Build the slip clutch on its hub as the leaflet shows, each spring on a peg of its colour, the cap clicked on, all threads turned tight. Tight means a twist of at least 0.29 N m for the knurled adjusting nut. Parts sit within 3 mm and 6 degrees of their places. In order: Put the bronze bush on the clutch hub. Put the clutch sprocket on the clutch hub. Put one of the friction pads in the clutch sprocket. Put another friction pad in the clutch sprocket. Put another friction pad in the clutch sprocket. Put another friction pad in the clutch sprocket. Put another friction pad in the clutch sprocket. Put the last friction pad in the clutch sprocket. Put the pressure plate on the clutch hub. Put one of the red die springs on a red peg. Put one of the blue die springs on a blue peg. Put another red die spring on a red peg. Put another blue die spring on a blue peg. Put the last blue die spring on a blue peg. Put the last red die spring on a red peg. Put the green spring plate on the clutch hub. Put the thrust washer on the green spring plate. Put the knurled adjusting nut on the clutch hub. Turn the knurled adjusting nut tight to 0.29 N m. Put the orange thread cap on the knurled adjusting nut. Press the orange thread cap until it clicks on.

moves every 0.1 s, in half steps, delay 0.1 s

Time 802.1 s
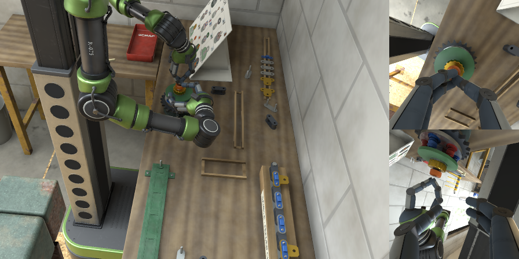C546 R500718508439523576435539435043t500469646i512530646m488530647e445677448 L501726535495600498593505535000t500505644i512497646m488497646e429666592

L498506493
L501508496
hold
hold
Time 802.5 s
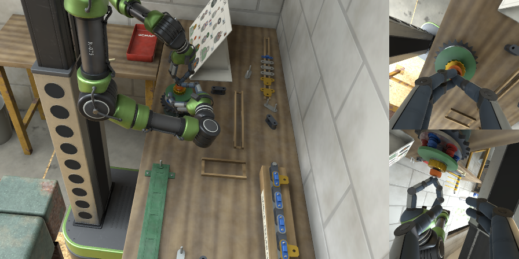C546 R500718508439523576435539435043t500469646i512530646m488530647e445677448 L501727534495600498593505535000t500506644i512497646m488497646e430666592

hold
Li500501500
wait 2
L501504498
L501510498
L501516498t500499500
L501520498t500491495i500507496m500508496
L501524498t500481490i500515492m500515492
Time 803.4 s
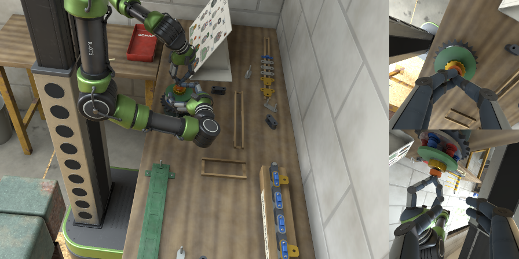C546 R500718508439523576435539435043t500469646i512530646m488530647e445677448 L501728534495600498593505535000t500506644i512497646m488498646e430666592

L501524498t500477486i500518490m500518490
L503524500t500479487
L504524498t500481488i500516492
L506524499t500482489
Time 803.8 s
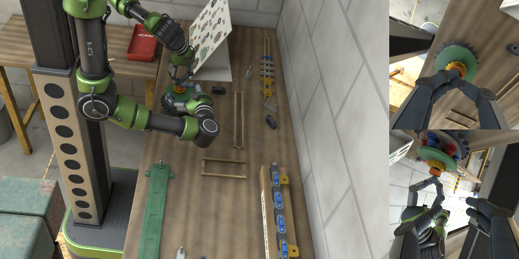C546 R499718508439523576435539435043t500469646i512530646m488530647e445677448 L500729534495600498593505535000t500501641i512500643m488500643e430666592

L506526499
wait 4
L506508499
L506512499
L506508499
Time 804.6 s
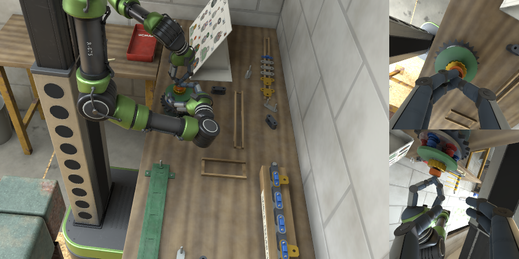C546 R500718508439523576435539435043t500469646i512530646m488530647e445678448 L500728534495600498593505535000t500501641i512499644m488500644e430666592

L506502499
L503498500
L503492500
hold
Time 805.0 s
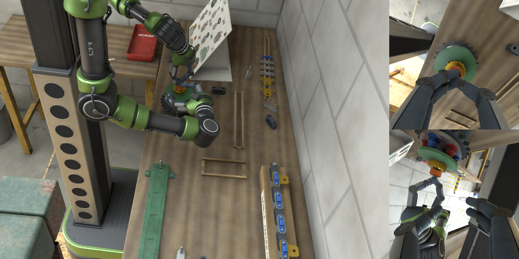C546 R500718508439523576435539435043t500469646i512530646m488530647e445678448 L501728534495600498593506535000t500501642i512500644m488500644e430666592

hold
hold
Lt500487493i500512494m500512494
L502500497t500493496i500507497m500507497
Lt500499499i500502499m500502499
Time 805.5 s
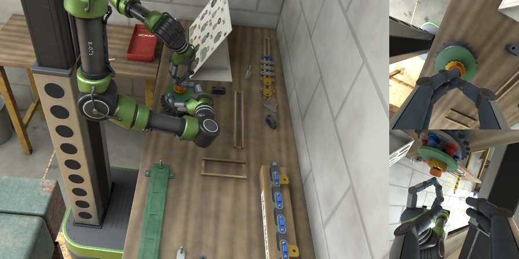C546 R500718508439523576435539435043t500469646i512530646m488530647e445677448 L501727534495600498593505535000t500501642i512500645m488500645e430666592

Lt500501500i500499500m500499500
Lt500511502i500488502m500488502
Lt500523502i500482501m500476502
Lt500526502i500478501m500479501
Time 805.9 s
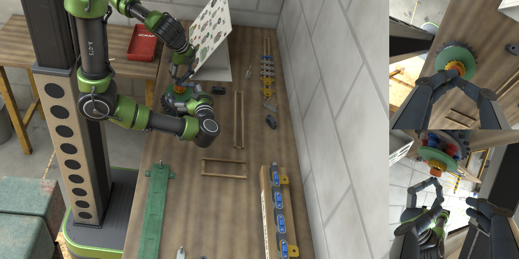C546 R500718508439523576435539435043t500469646i512530646m488530647e445677448 L501727534495600498593505535000t500508644i512494646m488493646e430666592

Li500480501m500481500
Lt500508500i500487501m500490500
hold
Li500498500
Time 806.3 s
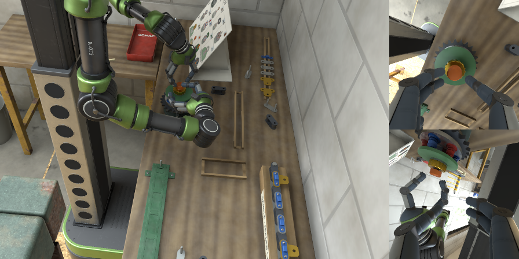C546 R500718508439523576435539435043t500469646i512530646m488530647e445677448 L501727534495600498593505535041t500530645i512472647m488472647e430666592

Lt500499500
hold
Li500501500m500501500
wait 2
L503510500
L503518500
L502526501
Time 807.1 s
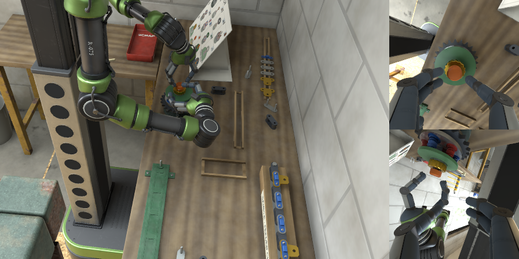C546 R500718508439523576435539435043t500469646i512530646m488530647e445677448 L501728534495600498593505535040t500529645i512472647m488472647e430666592

L503526500
L501520498
hold
hold
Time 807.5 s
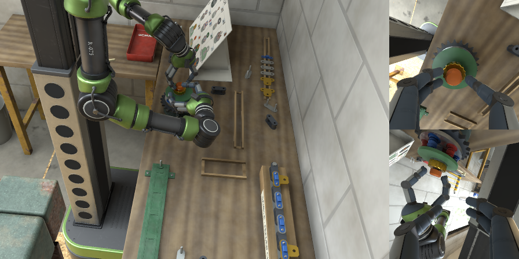C546 R500718508439523576435539435043t500469646i512530646m488530647e445677448 L501731534495600498593506535040t500529645i512472647m488472647e430666592

hold
hold
Lt500496501i500506500m500505500
hold
Lt500496501i500506500m500505500
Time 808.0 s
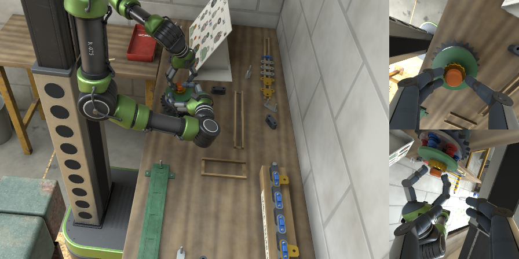C546 R500718508439523576435539435043t500469646i512530646m488530647e445677448 L501732534495600498593505535034t500527646i512476647m488475647e430666592

Lt500494500i500506500m500506500
Lt500494500i500506500m500505500
Lt500494500i500506500m500506500
Lt500497499i500502499m500502499
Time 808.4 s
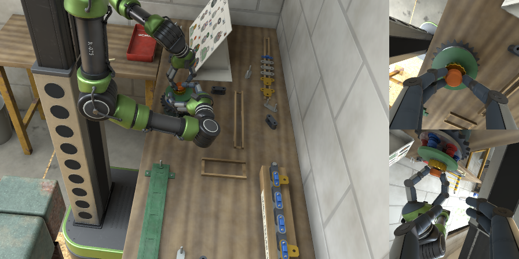C546 R500718508439523576435539435043t500469646i512530646m488530647e445677448 L501732534495600498593505535024t500522646i512481647m488480647e430666592

Lt500494497i500505498m500504498
Lt500490496i500508497m500507497
Lt500489496i500509497m500508497
Lt500490497
Lm500507498
hold
hold
L502496497
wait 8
Lt500495499i500504499m500504499
Lt500501500i500501500m500501500
Lt500501500i500499500m500498500
Lt500503500i500497500m500497500
L501498498t500503500i500496500m500496500
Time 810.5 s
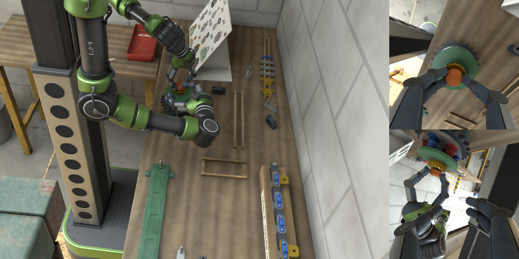C546 R500718508439523576435539435043t500469646i512530646m488530647e445677448 L501731534495600498593505535027t500523646i512479647m488479647e430666592

Lt500507500i500491499m500493500
Lt500508500i500491499m500492500
hold
Li500497500
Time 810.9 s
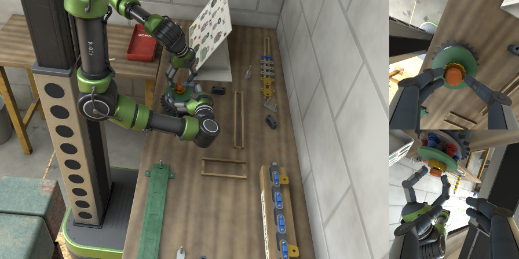C546 R500718508439523576435539435043t500469646i512530646m488530647e445677448 L501731534495600498593505535042t500530646i512471647m488472647e430666592

hold
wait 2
R511494483t500492500i500508500m500508500 L502486497t500508500i500492500m500492500
R522486469t500483500i500517500m500517500 L504468498t500516500i500484500m500483500
R537476447t500483500i500517500m500517500 L505446497t500515500i500484500m500484500
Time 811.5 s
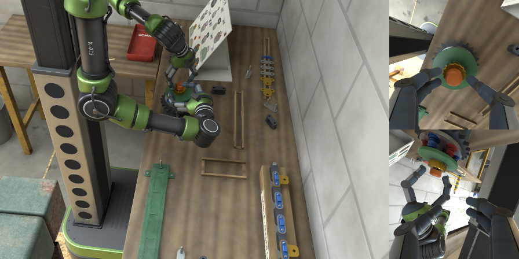C546 R500718507439523576435539435051t500465646i512533646m488533647e445677448 L501730534495600498593505535054t500536646i512465647m488466647e430666592

R547468435 L512430497
R553464424 L535418492501504498500
R556462420 L558410488502508494500
R556462420 L576410484503510492500
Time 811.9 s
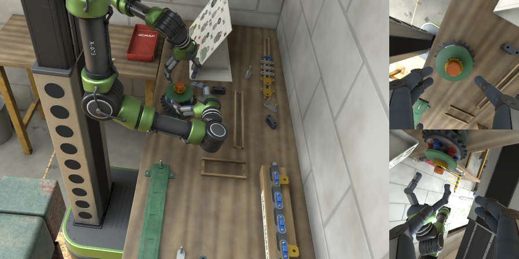C546 R507713497439523576434539436079t500451646i512547646m488547647e451678448 L504719534496600498594505535079t500548646i512452647m488453647e430667588

R554464423 L584416485503512492500
R544470435 L575432486504510495500
R534478451 L560448489502508497500
R522486469 L536470493502504497500
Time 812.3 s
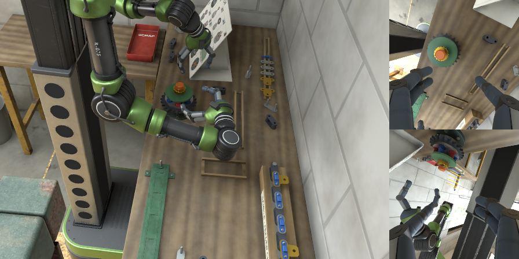C546 R515707485439523576434539436079t500451646i512548646m488548647e458677447 L516706532499600499596501529079t500549646i512452647m488452647e436672578

hold
L507496498
hold
hold
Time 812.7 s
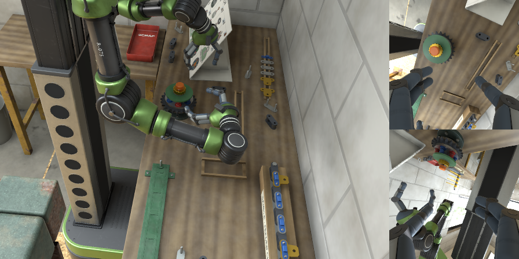C546 R517706483439523576435539435079t500451646i512548646m488548647e459677446 L519703532500600500596500528079t500549646i512452647m488452647e437673576

hold
hold
hold
hold
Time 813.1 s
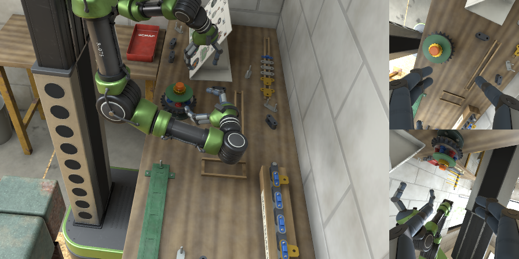C546 R517706483439523576435539435079t500451646i512548646m488548647e459677446 L519703531500600500596500528079t500549646i512452647m488452647e437673576

hold
hold
hold
hold
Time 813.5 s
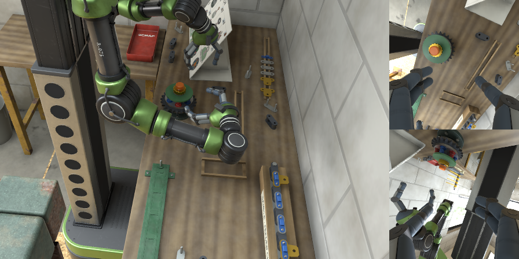C546 R517706483439523576435539435079t500451646i512548646m488548647e459677446 L519703531500600500596500528079t500549646i512452647m488452647e437673576

done
